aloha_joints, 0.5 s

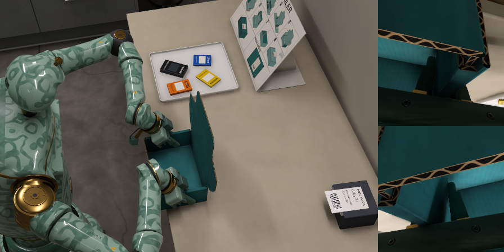R joints 89 45 -87 125 76 -99 112, 533 -157 29, 54 3 -84, -1 100 2, 21. L joints 101 26 -99 117 83 -103 129, 526 70 29, 53 1 -85, -2 100 0, 19. Torso joints 213. Base. Camera 387 -1004 1483, 11 61 -79, 98 -20 -2
[1.756, 0.455, -1.728, 2.048, 1.442, -1.792, 2.245, 0.17, 1.560, 0.783, -1.519, 2.174, 1.322, -1.731, 1.948, 0.19, 0.213, 0.000, 0.000, 0.000]

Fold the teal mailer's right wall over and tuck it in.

[1.758, 0.455, -1.727, 2.048, 1.444, -1.792, 2.244, 0.17, 1.581, 0.791, -1.512, 2.163, 1.365, -1.742, 1.914, 0.08, 0.213, 0.000, 0.000, -0.001]
